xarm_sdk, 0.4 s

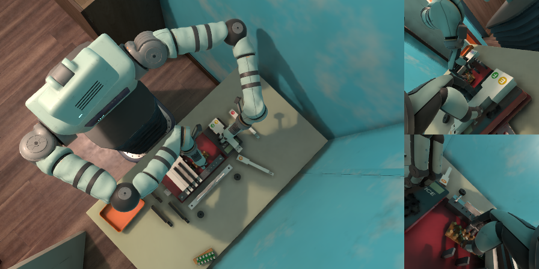R 475 106 35, 4 0 -100, 98 -19 4, 17, tips 13 25 105, 20 53 106, 6 55 106. L 479 255 58, 0 -11 -99, 0 99 -11, 21, tips 13 -23 104, 19 -56 105, 6 -56 105. Base. Camera 499 69 1208, -8 10 -99, 71 71 1
right.set_servo_cartesian([475.4, 106.3, 35.4, 177.7, -0.5, 78.9])
right.set_gripper_position(177)
right.move_thumb(12.8, 24.8, 104.5)
right.move_index(19.8, 52.9, 105.7)
right.move_middle(5.6, 55.5, 105.8)
left.set_servo_cartesian([479.4, 254.8, 57.9, -173.9, -0.2, 179.9])
left.set_gripper_position(218)
left.move_thumb(12.7, -22.8, 104.1)
left.move_index(19.5, -56.0, 104.8)
left.move_middle(5.6, -56.2, 104.9)
base.move(0.0, 0.0, 0.0)

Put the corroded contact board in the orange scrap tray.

right.set_servo_cartesian([475.0, 106.6, 41.7, 177.8, -0.5, 78.9])
right.set_gripper_position(15)
right.move_thumb(13.6, 31.2, 102.9)
right.move_index(19.4, 49.6, 104.9)
right.move_middle(5.3, 50.5, 104.5)
left.set_servo_cartesian([479.4, 254.8, 58.1, -174.0, -0.2, 179.9])
left.set_gripper_position(62)
left.move_thumb(13.7, -37.4, 100.0)
left.move_index(18.7, -49.8, 103.2)
left.move_middle(4.6, -49.5, 102.6)
base.move(0.1, 0.0, 0.0)
